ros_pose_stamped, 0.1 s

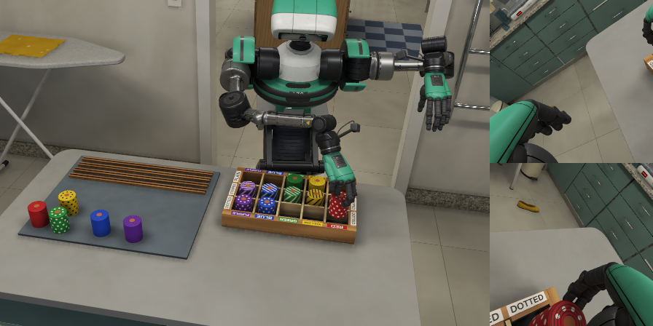R 643 89 130, 0 0 -100, 90 43 0, 45, tips 15 15 124, 24 76 126, 6 76 125, -10 42 56, -22 42 51. L 443 362 293, 0 0 -100, -100 0 0, 96, tips 15 12 123, 21 -106 124, 4 -106 125, -13 -107 122, -28 -104 102. Base. Camera 1873 -212 1057, -83 1 -55, 0 100 2
right_pose: {position: {x: 0.6433, y: 0.0888, z: 0.1303}, orientation: {x: 0.532, y: 0.847, z: 0.000, w: 0.000}}
right_gripper: {position: 0.0455}
right_thumb: {thumb_x: 0.0154, thumb_y: 0.0154, thumb_z: 0.1242}
right_index: {index_x: 0.0238, index_y: 0.0760, index_z: 0.1255}
right_middle: {middle_x: 0.0061, middle_y: 0.0757, middle_z: 0.1251}
right_ring: {ring_x: -0.0100, ring_y: 0.0424, ring_z: 0.0559}
right_little: {little_x: -0.0217, little_y: 0.0416, little_z: 0.0506}
left_pose: {position: {x: 0.4428, y: 0.3625, z: 0.2927}, orientation: {x: 0.707, y: -0.707, z: 0.000, w: 0.000}}
left_gripper: {position: 0.0960}
left_thumb: {thumb_x: 0.0151, thumb_y: 0.0120, thumb_z: 0.1231}
left_index: {index_x: 0.0211, index_y: -0.1057, index_z: 0.1242}
left_middle: {middle_x: 0.0040, middle_y: -0.1062, middle_z: 0.1253}
left_ring: {ring_x: -0.0125, ring_y: -0.1069, ring_z: 0.1216}
left_little: {little_x: -0.0281, little_y: -0.1044, little_z: 0.1022}
base: {forward: 0.0000, left: 0.0000, turn_left: 0.000}

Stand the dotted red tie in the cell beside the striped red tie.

right_pose: {position: {x: 0.6426, y: 0.0887, z: 0.1209}, orientation: {x: 0.532, y: 0.847, z: 0.002, w: -0.003}}
right_gripper: {position: 0.0308}
right_thumb: {thumb_x: 0.0162, thumb_y: 0.0290, thumb_z: 0.1223}
right_index: {index_x: 0.0229, index_y: 0.0686, index_z: 0.1246}
right_middle: {middle_x: 0.0061, middle_y: 0.0684, middle_z: 0.1234}
right_ring: {ring_x: -0.0105, ring_y: 0.0419, ring_z: 0.0565}
right_little: {little_x: -0.0213, little_y: 0.0416, little_z: 0.0506}
left_pose: {position: {x: 0.4429, y: 0.3627, z: 0.2926}, orientation: {x: 0.707, y: -0.707, z: 0.000, w: 0.000}}
base: {forward: 0.0000, left: 0.0001, turn_left: 0.000}
